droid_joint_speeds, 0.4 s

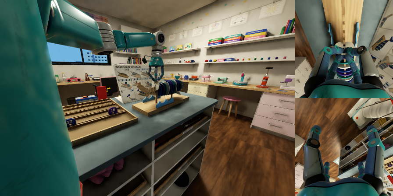R joints 123 68 -89 110 -54 91 156, 372 -196 1179, 0 0 -100, 0 100 0, 126, tips 0 -73 123, 72 0 123, 0 72 123, -72 0 123. L joints 71 66 -52 58 -97 99 141, 548 512 1017, 1 1 -100, -72 70 0, 8, tips 0 11 120, 11 0 120, 0 -10 120, -9 0 120. Torso joints 450. Base. Head 52 17. Camera 135 73 1088, 59 75 -30, 78 -62 0

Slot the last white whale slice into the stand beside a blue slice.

[0.00, 0.00, 0.00, 0.00, 0.00, 0.00, 0.00, 0.00, 0.000, 0.000, 0.000, 0.000, 0.000, 0.000, 0.000, 0.000, 0.000, 0.000, 0.000, 0.000, -0.05, -0.02, -0.01, 0.00, -0.01, -0.06, 0.00, 1.00, 0.000, 0.000, 0.000, 0.000, 0.000, 0.000, 0.000, 0.000, 0.000, -0.002, 0.000, 0.002, 0.000, 0.000, 0.000, 0.000, 0.00, 0.00]
